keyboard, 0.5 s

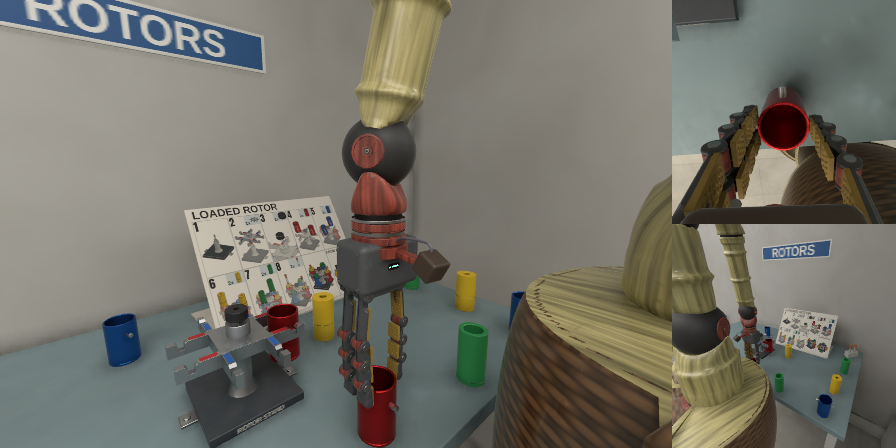R 48 261 352, 0 100 0, 81 0 58, 51. Base. Camera 349, 0 18 98, 100 2 0

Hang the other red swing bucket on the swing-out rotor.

> a8 r40 s3 x5
